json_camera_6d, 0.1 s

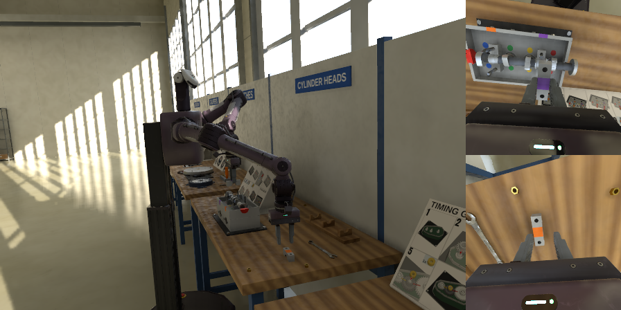R 199 325 1275, 6 99 13, -99 8 -12, 38. L 2 130 1766, 6 99 14, -29 -12 95, 22. Base. Camera 579, -6 -99 -13
{"right": {"position": [0.199, 0.325, 1.275], "rotation": [0.130, 0.124, -0.984, -0.989, 0.081, -0.121], "gripper": 0.038}, "left": {"position": [0.002, 0.130, 1.766], "rotation": [-0.956, 0.101, -0.276, -0.287, -0.117, 0.951], "gripper": 0.022}, "base": [0.000, 0.000, 0.000]}

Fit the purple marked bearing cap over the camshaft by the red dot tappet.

{"right": {"position": [0.199, 0.325, 1.275], "rotation": [0.130, 0.123, -0.984, -0.989, 0.080, -0.121], "gripper": 0.038}, "left": {"position": [-0.006, 0.149, 1.759], "rotation": [-0.966, 0.089, -0.244, -0.254, -0.118, 0.960], "gripper": 0.010}, "base": [0.000, 0.000, 0.000]}
